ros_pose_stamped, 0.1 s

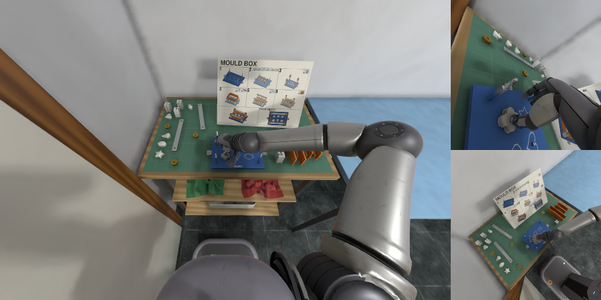R 501 14 822, 14 14 -98, 70 69 20, 25, tips 12 13 104, 13 64 105, 5 37 62, -8 34 55. Base. Head 0 54. Camera 118 -3 1351, 59 0 -81, 0 -100 0
pose: {position: {x: 0.5009, y: 0.0144, z: 0.8221}, orientation: {x: 0.383, y: 0.919, z: 0.091, w: 0.037}}
gripper: {position: 0.0249}
thumb: {thumb_x: 0.0116, thumb_y: 0.0129, thumb_z: 0.1040}
index: {index_x: 0.0127, index_y: 0.0641, index_z: 0.1053}
middle: {middle_x: 0.0054, middle_y: 0.0367, middle_z: 0.0620}
ring: {ring_x: -0.0084, ring_y: 0.0339, ring_z: 0.0552}
base: {forward: 0.0000, left: 0.0000, turn_left: 0.000}
head: {pan: -0.001, tilt: 0.949}

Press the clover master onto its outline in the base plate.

pose: {position: {x: 0.5027, y: 0.0150, z: 0.8348}, orientation: {x: 0.383, y: 0.919, z: 0.082, w: 0.033}}
gripper: {position: 0.0232}
thumb: {thumb_x: 0.0132, thumb_y: 0.0151, thumb_z: 0.1050}
index: {index_x: 0.0127, index_y: 0.0643, index_z: 0.1053}
middle: {middle_x: 0.0054, middle_y: 0.0367, middle_z: 0.0619}
base: {forward: 0.0001, left: -0.0001, turn_left: 0.000}
